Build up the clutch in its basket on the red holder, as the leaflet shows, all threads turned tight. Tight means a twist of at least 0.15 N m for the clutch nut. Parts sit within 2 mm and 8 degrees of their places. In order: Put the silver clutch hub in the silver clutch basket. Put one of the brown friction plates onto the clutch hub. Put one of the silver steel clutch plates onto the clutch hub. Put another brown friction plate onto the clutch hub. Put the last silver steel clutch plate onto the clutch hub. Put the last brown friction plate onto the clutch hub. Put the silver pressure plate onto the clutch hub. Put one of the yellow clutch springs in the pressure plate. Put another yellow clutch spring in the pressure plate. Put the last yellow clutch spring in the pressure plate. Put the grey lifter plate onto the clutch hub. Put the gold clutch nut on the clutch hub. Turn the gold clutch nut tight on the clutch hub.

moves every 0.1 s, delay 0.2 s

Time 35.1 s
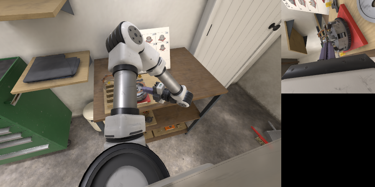C551 R501619356417526549522597486002e488539329

R500509500500500501500
R500508500
R500505500
hold
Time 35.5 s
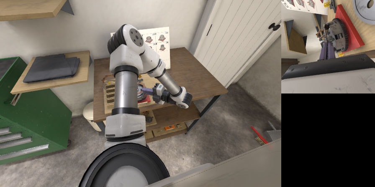C551 R501622356417525549521597486002e489541330

hold
R499501500500500500510
hold
hold
hold
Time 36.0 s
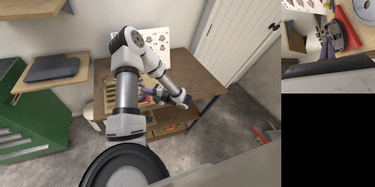C551 R501623356416525549521597486002e489542330

hold
hold
R501499500
R504498498e506496499
R507497496e509495499
